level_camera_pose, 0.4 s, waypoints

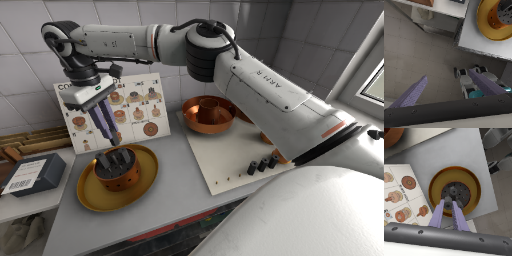R -263 314 357, 0 100 0, -19 0 -98, 23. L -390 237 -68, 0 100 0, 77 0 64, 128. Base. Head -40 40. Camera 1367, 0 64 77, 100 0 0
R434578339500600500481500402023 L402559233500600500577500564128 B500500500 E500500

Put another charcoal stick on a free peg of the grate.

R434586339501600501480501402000
